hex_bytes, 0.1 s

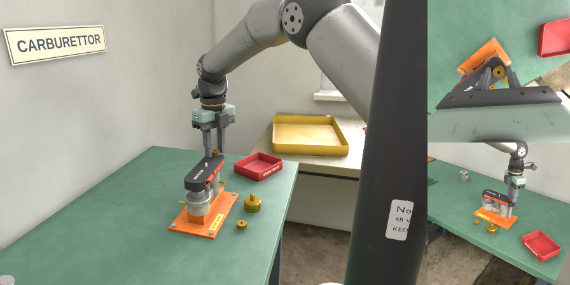R -8 334 808, 0 100 0, 79 0 62, 34. Camera 482, -1 36 93, 100 3 0

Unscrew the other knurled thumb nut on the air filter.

800800800800800800FFF
